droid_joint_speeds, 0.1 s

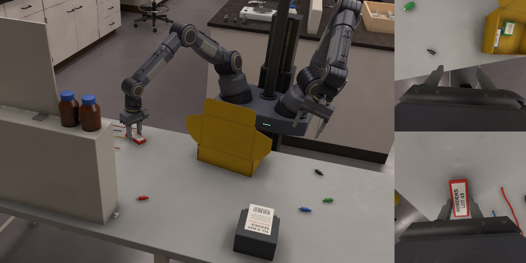R joints 11 50 -19 66 -4 58 -92, 565 -412 18, 0 0 -100, 95 -32 0, 39. L joints -52 10 -65 115 4 51 -18, 389 255 162, 14 -21 -97, -4 -98 20, 80. Torso joints 470. Base. Camera 1692 367 893, -78 -34 -53, -43 90 5

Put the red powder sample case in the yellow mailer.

[-0.08, -0.20, -0.01, 0.07, -0.04, 0.09, 0.02, 0.67, -0.01, -0.01, 0.00, 0.00, -0.01, 0.00, 0.00, 0.27, 0.000, 0.000, 0.000, 0.00]
